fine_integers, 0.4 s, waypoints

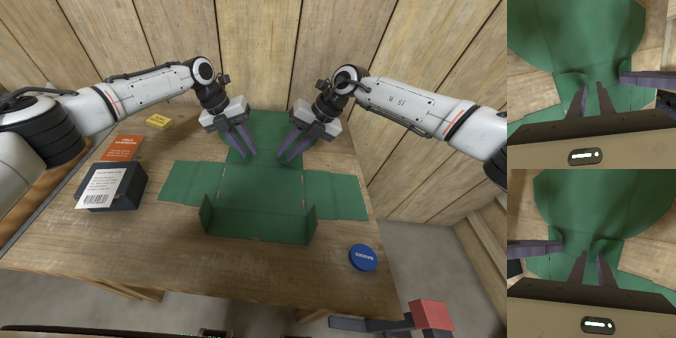R 591 -63 36, 2 43 -90, -5 -90 -43, 25. L 598 48 35, -3 -44 -90, -5 -90 44, 25. Base. Camera 147 5 483, 65 4 -76, 6 -100 0
59099,-6262,3562,-26948,805,-118,2499,59759,4760,3540,26838,-755,-228,2501,0,0,0

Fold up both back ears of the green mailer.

59097,-6558,4378,-27102,801,-191,2495,59736,4906,3892,26980,-758,-162,2496,-3,-5,4
